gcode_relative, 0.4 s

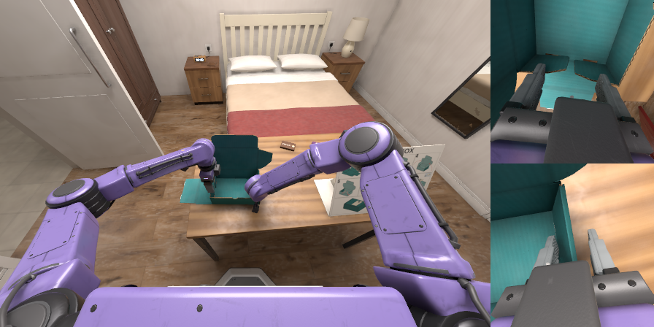R 520 -66 41, 54 -10 -83, -2 -99 11, 46. L 513 148 84, 1 -1 -100, -100 4 -1, 77. Base. Head 0 52. Camera 121 1 716, 62 0 -79, 0 -100 0

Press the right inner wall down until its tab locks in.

T1 G91 G1 X0.0 Y0.0 Z0.0 A0.0 B0.0 C0.0 S45.1
T2 G91 G1 X0.0 Y0.0 Z0.0 A0.0 B0.0 C0.0 S78.3
